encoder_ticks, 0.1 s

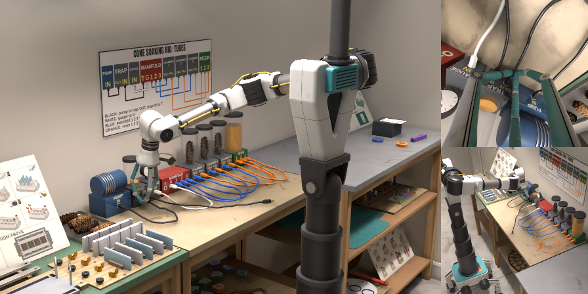R joints 76 1 -103 69 70 -68 -20, 658 120 884, 20 2 -98, -8 100 0, 0, tips 0 -11 199, 5 1 200, -1 4 199. Torso joints 478. Base. Camera -891 1451 1634, 64 -72 -26, -75 -66 0
2917,2055,872,2829,2844,1270,1825,0,0,-11,199,5,1,200,-1,4,199,478,0,0,2048

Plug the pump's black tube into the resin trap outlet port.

2917,2055,872,2829,2844,1271,1822,8,0,-14,198,11,7,199,-12,6,199,478,0,0,2048
